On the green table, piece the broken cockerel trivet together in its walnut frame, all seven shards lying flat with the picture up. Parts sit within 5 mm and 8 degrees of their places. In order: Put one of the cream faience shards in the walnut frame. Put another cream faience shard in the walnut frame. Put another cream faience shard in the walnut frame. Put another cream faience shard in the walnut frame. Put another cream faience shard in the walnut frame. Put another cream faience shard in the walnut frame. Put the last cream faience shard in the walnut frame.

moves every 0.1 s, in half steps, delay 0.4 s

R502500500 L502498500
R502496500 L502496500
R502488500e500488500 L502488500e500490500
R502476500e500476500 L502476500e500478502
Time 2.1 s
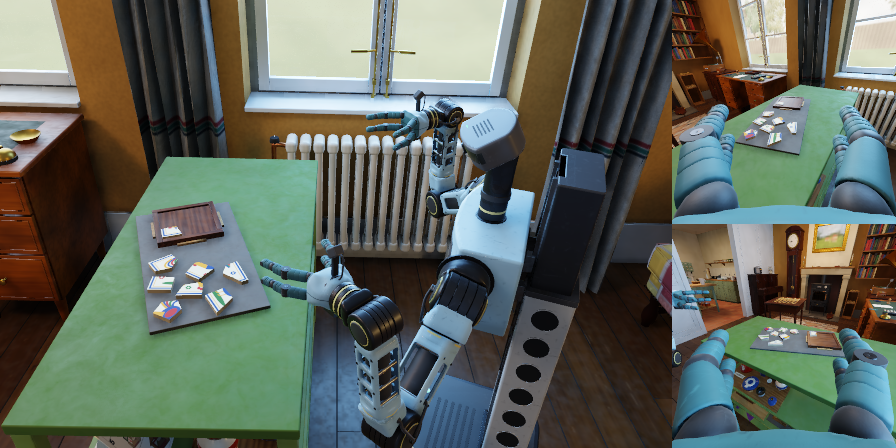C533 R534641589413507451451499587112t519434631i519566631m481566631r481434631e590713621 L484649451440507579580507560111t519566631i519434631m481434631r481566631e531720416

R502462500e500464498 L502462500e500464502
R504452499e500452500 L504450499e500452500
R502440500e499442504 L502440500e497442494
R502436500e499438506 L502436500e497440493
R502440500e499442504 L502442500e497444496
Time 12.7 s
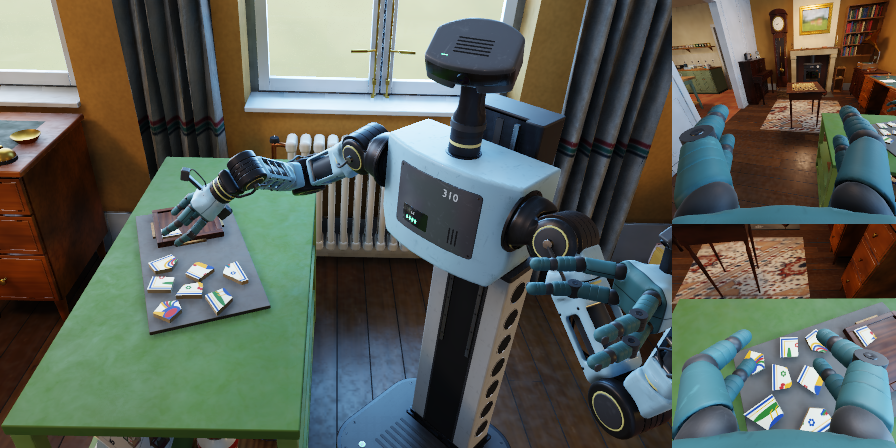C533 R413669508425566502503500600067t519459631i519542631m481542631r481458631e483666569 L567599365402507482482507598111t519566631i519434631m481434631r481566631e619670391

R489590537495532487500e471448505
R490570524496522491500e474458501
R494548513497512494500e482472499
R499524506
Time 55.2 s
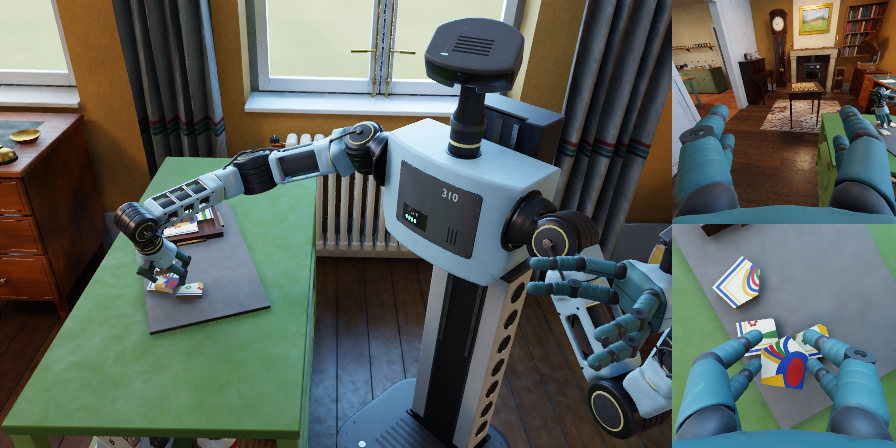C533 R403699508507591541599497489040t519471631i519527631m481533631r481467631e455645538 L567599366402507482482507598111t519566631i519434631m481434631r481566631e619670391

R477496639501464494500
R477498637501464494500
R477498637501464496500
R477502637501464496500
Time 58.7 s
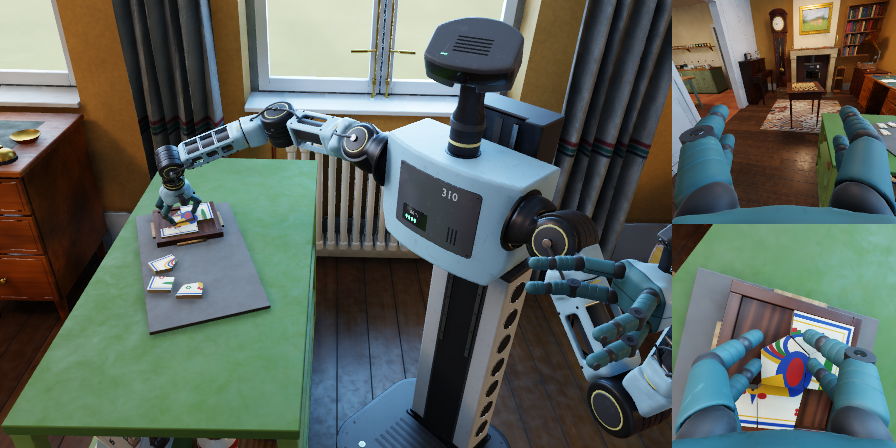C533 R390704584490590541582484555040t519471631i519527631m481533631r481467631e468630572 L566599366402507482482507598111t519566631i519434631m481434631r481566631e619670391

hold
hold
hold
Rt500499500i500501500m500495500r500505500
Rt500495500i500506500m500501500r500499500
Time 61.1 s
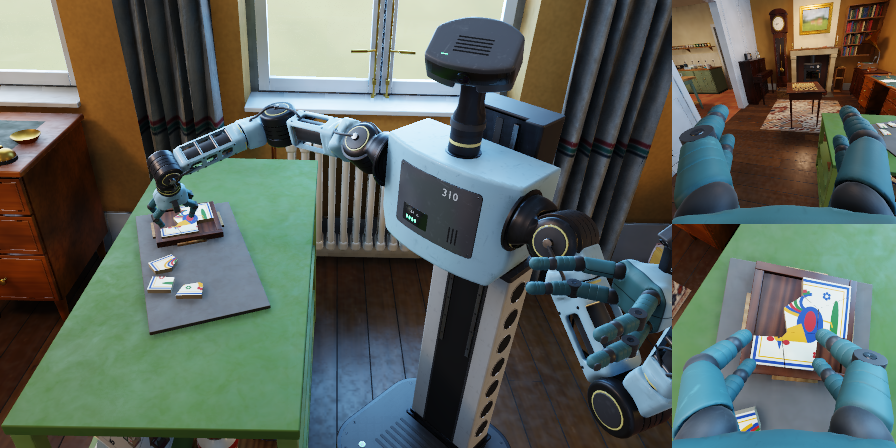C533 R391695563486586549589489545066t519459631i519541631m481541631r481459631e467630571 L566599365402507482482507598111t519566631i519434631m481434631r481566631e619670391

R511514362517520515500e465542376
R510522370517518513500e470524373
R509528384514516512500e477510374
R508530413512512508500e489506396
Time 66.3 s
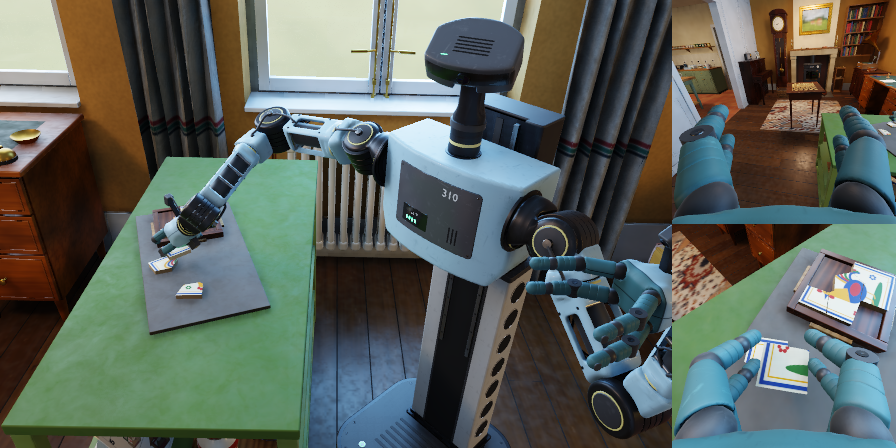C533 R398696535447571547565497576044t519469631i519529630m481535631r481465631e465631569 L567599366402507482482507598111t519566631i519434631m481434631r481566631e619670391

R516496554502452500500
R516498554502452500500
R514500554500452500500e564456529
R516502554500452500500e559460522
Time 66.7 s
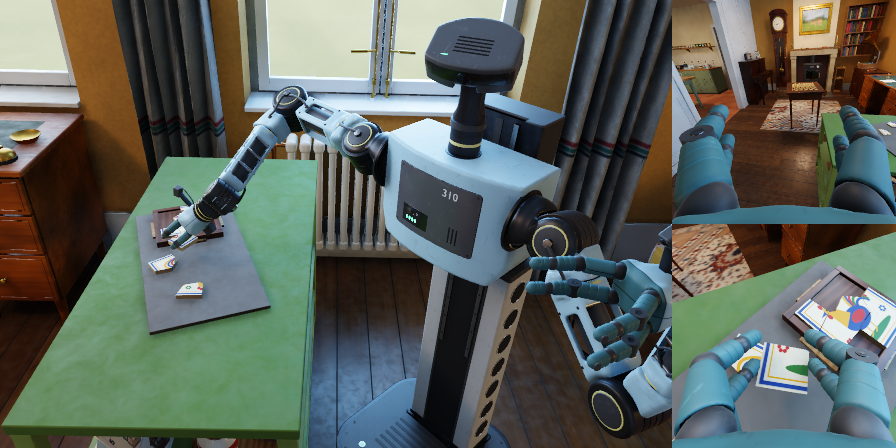C533 R400696544436570531540496592043t519469631i519529630m481535631r481465631e476621581 L567599366402507482482507598111t519566631i519434631m481434631r481566631e619670391

R516502554500452500500e554466516
R516502554502452500500e547476514
R516504554502452500500e545484514
R516504554502454500500e532494510
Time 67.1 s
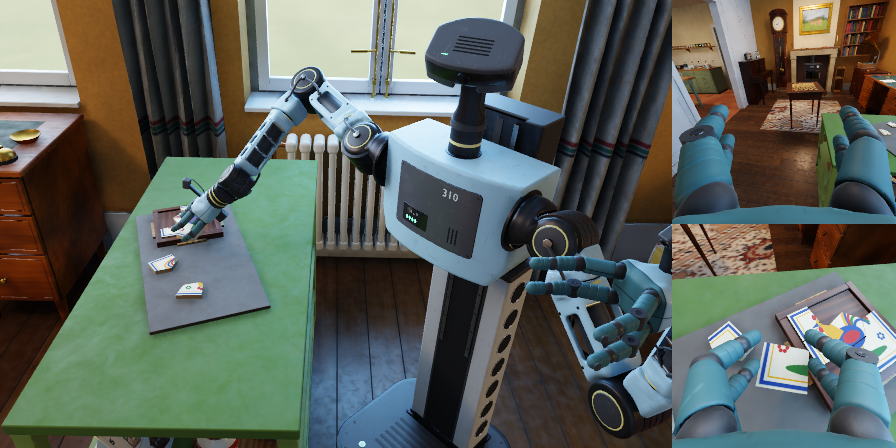C533 R403695552430570512512494599043t519469631i519529630m481535631r481465631e487612587 L567599365402507482482507598111t519566631i519434631m481434631r481566631e619670391

R516508554502454500500
R515508550500458502500
R514510542500462500500
R512512530500472500500e484494493
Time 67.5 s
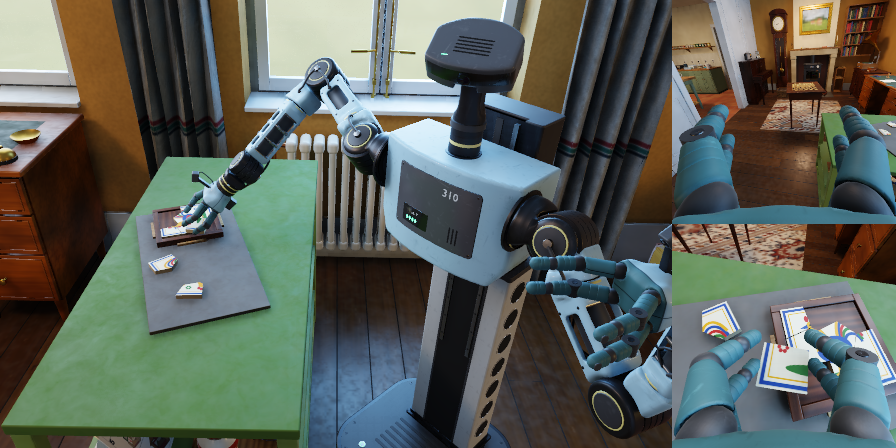C533 R405696561429570492482493598043t519469631i519529630m481535631r481465631e496607590 L567599366402507482482507598111t519566631i519434631m481434631r481566631e619670391

R508512519500482500500
R504508509500490500500
hold
hold
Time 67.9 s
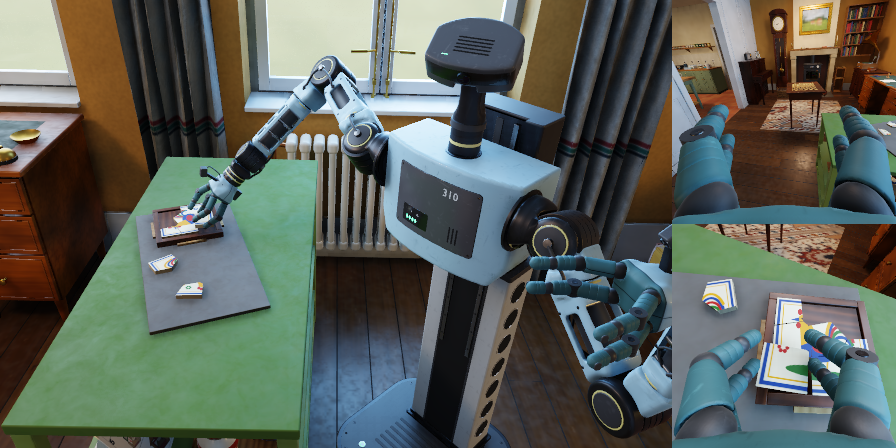C533 R408698570433570474458493590043t519469631i519529630m481535631r481465631e499606590 L567599366402507482482507598111t519566631i519434631m481434631r481566631e619670391

hold
hold
hold
hold
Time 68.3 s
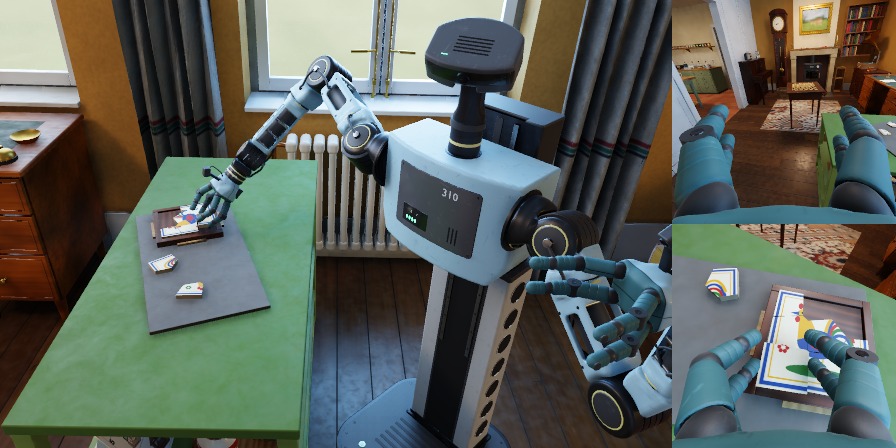C533 R409700572436570469450493586043t519469631i519529630m481535631r481465631e497606589 L567599366402507482482507598111t519566631i519434631m481434631r481566631e619670391

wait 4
R500498498502502500500
R499500496504504497500
R499502496504504497500
R500504498504504497500
R500508498e486496492
R500512500e487500494
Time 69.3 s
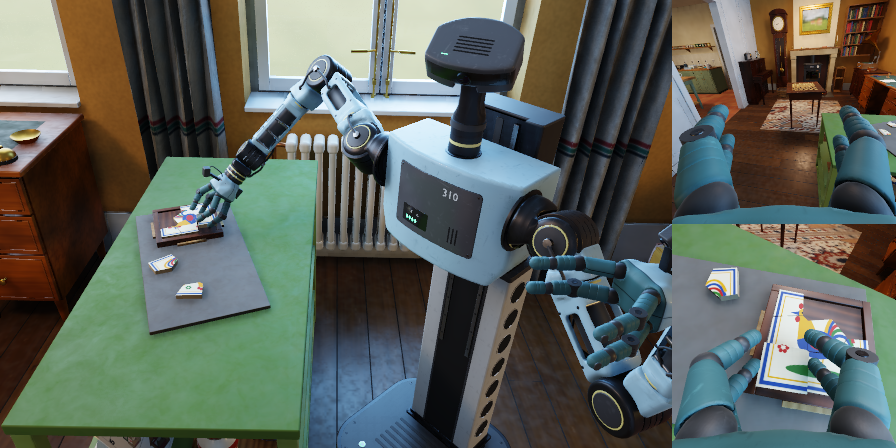C533 R408700572436571469450493586043t519469631i519529630m481535631r481465631e496606589 L567599366402507482482507598111t519566631i519434631m481434631r481566631e619670391

R502512500e489502496
R500508500e494504499
Re498502500
hold
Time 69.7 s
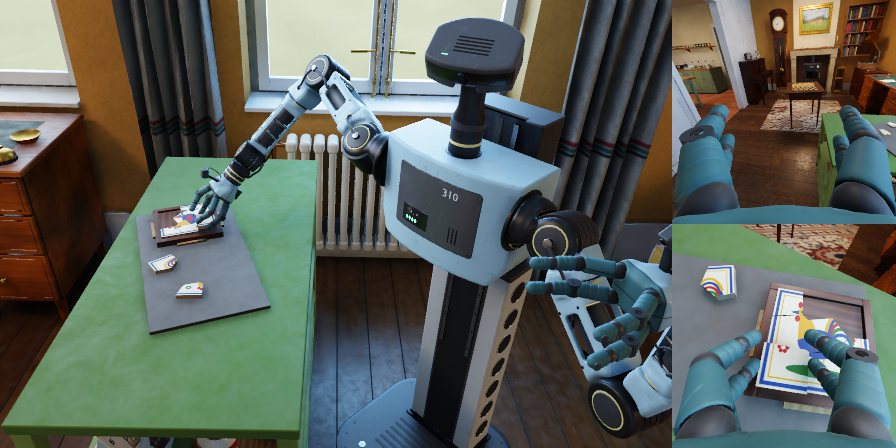C533 R408700572437572472452492587043t519469631i519529630m481535631r481465631e495605588 L567599366402507482482507598111t519566631i519434631m481434631r481566631e619670391

hold
hold
hold
hold
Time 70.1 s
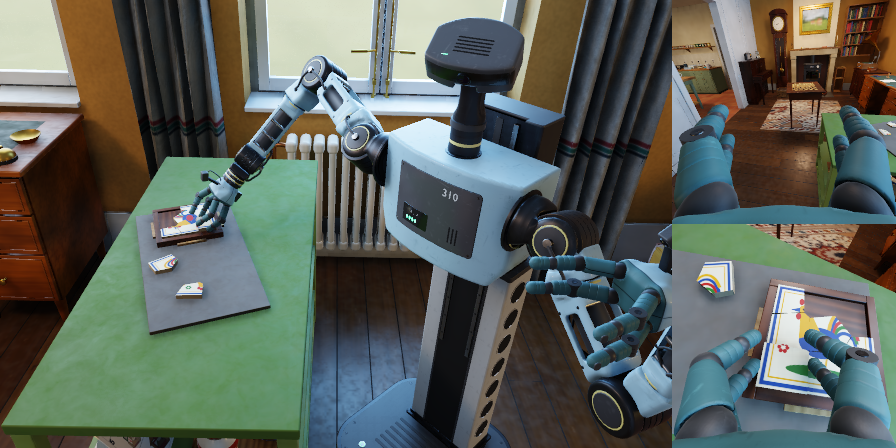C533 R408702572437572472452492587043t519469631i519529630m481535631r481465631e493605588 L567599366402507482482507598111t519566631i519434631m481434631r481566631e619670391

hold
Rt500499500i500501500m500496499r500504499
Rt500494501i500506501m500501500r500499500
Rt500490501i500512501m500506500r500494500
Rt500489500i500513500m500508500r500492500
Rt500493500i500510500
R502500502
hold
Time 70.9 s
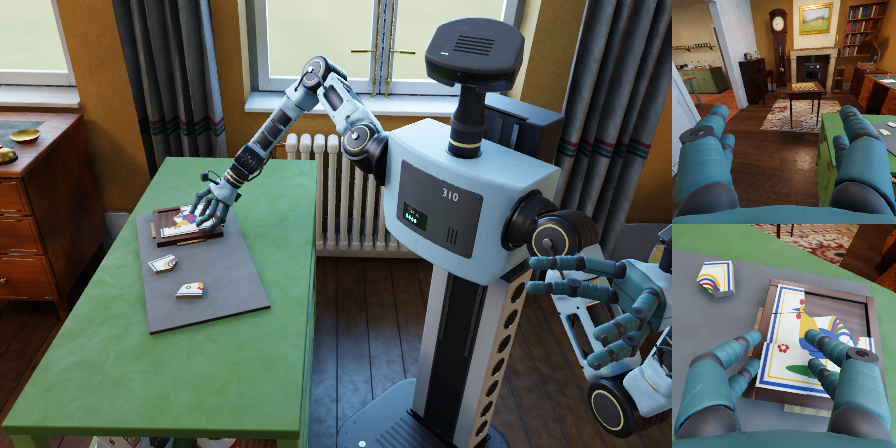C533 R408702572437572472452492587046t519468631i519530631m481535631r481465631e493605588 L567599366402507482482507598111t519566631i519434631m481434631r481566631e619670391

hold
R502494500
R502488500
R503476493500498498500
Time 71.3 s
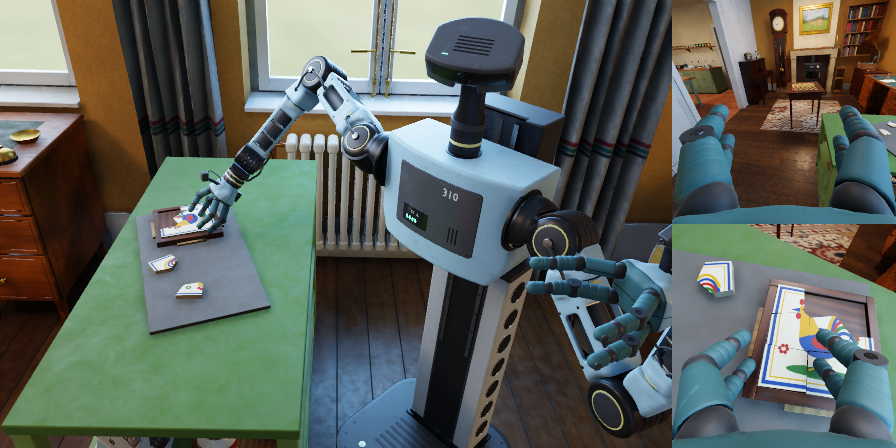C533 R408702572437572472452491587068t519457631i519542631m481542631r481458631e493605588 L567599366402507482482507598111t519566631i519434631m481434631r481566631e619670391

R503466483500492498500
R504462458500482498500
R507466429500470498500e471454465
R507472407499460496500e462458458
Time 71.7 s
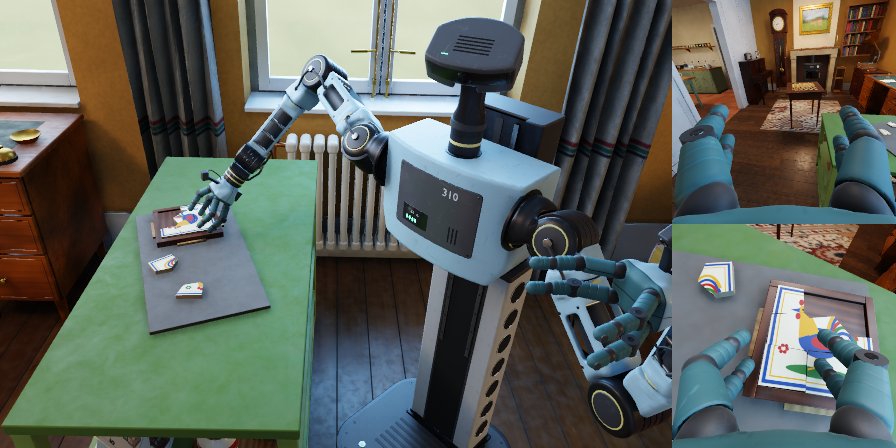C533 R408701572437572472452492587069t519457631i519543631m481543631r481457631e494605588 L567599366402507482482507598111t519566631i519434631m481434631r481566631e619670391

R509482395499456494500e452464452
R508488391499454494500e453476454
R510494392499454494500e450480452
R511496394499454496500e448486449
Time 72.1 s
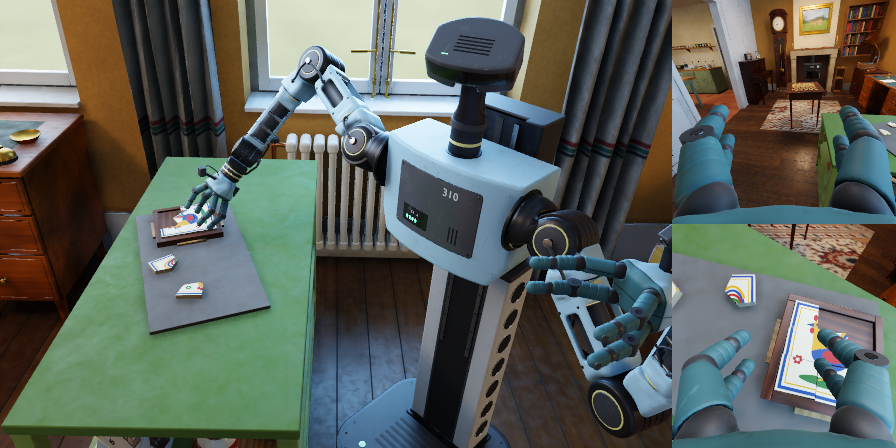C533 R409695561443573463439492579069t519457631i519543631m481543631r481457631e490596582 L567599366402507482482507598111t519566631i519434631m481434631r481566631e619670391

R511500394499454496500e445490445
R511502394499454496500e444494439
R511506394499452496500e443498435
R511510394501454496500e444504431
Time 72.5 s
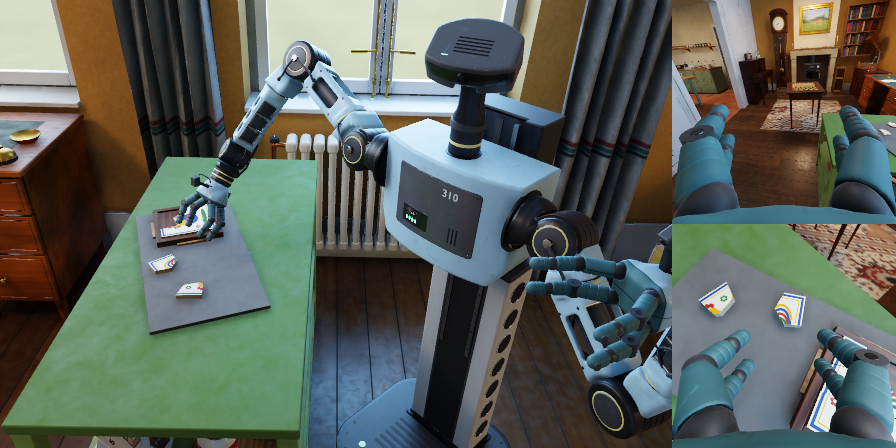C533 R410693544456575451422495562069t519457631i519543631m481543631r481457631e483593576 L567599366402507482482507598111t519566631i519434631m481434631r481566631e619670391

R511514394501454496500e443510425
R510520399501456496500e448518428
R507526409501460496500e451526436
R507530429501470496500e460530447
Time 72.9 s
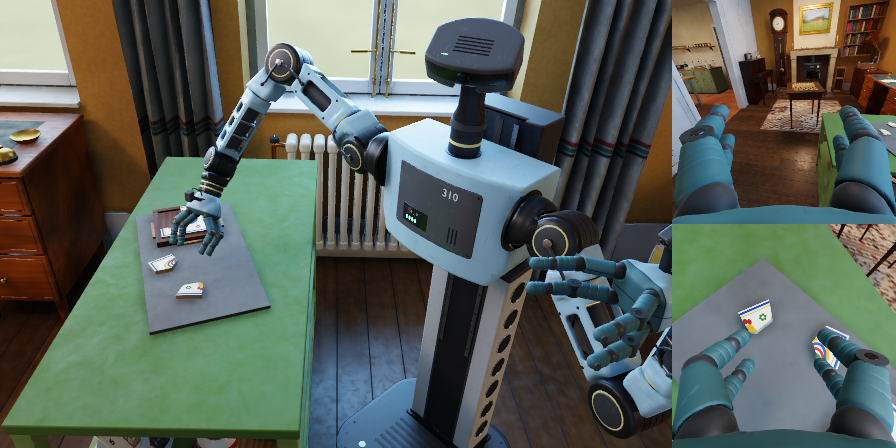C533 R412694525474576441407497537069t519457631i519543631m481543631r481457631e473591565 L567599365402507482482507598111t519566631i519434631m481434631r481566631e619670391

R504530457500480498500e470526461
R502522479e481520477
R503512495
hold
